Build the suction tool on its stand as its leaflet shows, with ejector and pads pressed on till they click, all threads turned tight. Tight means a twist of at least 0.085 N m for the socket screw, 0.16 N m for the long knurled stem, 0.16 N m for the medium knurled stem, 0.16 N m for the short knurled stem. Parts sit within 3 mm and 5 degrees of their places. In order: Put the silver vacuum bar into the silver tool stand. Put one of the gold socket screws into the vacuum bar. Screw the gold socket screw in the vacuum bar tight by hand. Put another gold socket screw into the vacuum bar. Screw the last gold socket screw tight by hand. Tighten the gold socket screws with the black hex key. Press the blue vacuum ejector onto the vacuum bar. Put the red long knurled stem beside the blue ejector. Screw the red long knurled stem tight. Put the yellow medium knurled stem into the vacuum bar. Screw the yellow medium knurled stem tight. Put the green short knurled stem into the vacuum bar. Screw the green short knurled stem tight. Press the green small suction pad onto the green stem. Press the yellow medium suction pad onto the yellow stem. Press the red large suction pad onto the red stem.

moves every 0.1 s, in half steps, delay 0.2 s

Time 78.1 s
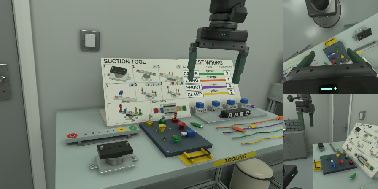C516 R549521374500600500400500499110e571457284

hold
B499502505
B495507517
B489513534
B484518549
B480522561
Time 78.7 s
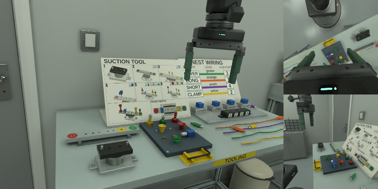C516 R545521372500600500400500495110e570457284

B478524567
B478525568
B480523565
B482520557
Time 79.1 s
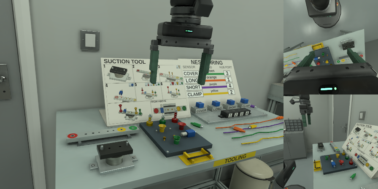C516 R520521358500600500403500477110e562457276

B486516544
B491511528
hold
hold
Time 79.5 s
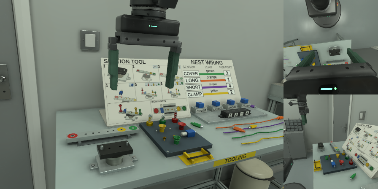C516 R501521342500600500407500463110e555457268

hold
hold
hold
R489516528500480500460
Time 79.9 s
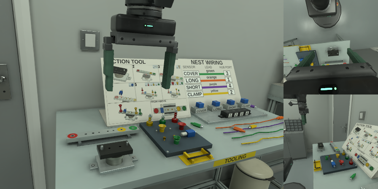C516 R501521342500600500408500462110e554457267

R476534558500460500460
R463550582500444500460
R460556592500436500460
R460560598500432500475
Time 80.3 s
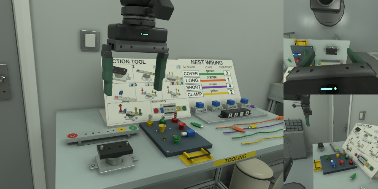C516 R497526350500600500417500445097e549456271

R459560599502432501500
R460558598502432501500
R460558598503430500500
R457558598503430500500
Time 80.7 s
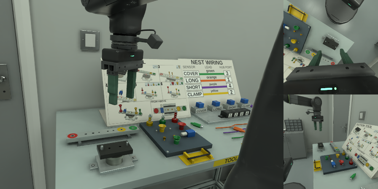C516 R489539370500600499453499412062e533457290

R459558597502432501500
R462558596502432501500
R463554592502434501500
R469544576502446501500
